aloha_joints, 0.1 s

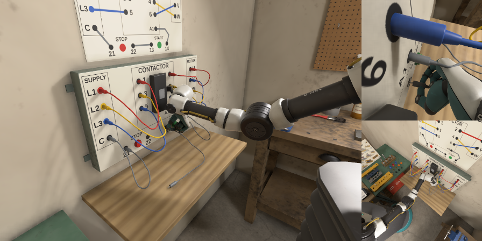R joints 46 20 50 -2 -82 119, 612 -487 123, 57 17 -80, -42 -78 -47, 1, tips 17 34 107, 19 56 108, 6 45 62, -10 43 56, -22 42 50. Torso joints 448. Base. Camera 348 306 549, 23 -88 -41, -97 -25 -2
[0.799, 0.352, 0.880, -0.042, -1.426, 2.084, 0.01, 0.017, 0.034, 0.107, 0.019, 0.056, 0.108, 0.006, 0.045, 0.062, -0.010, 0.043, 0.056, -0.022, 0.042, 0.050, 0.448, 0.000, 0.000, 0.000]

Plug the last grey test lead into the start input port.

[0.831, 0.350, 0.835, -0.050, -1.406, 2.076, 0.00, 0.021, 0.050, 0.098, 0.022, 0.041, 0.099, 0.006, 0.045, 0.062, -0.010, 0.043, 0.056, -0.021, 0.041, 0.051, 0.448, 0.000, 0.000, 0.000]
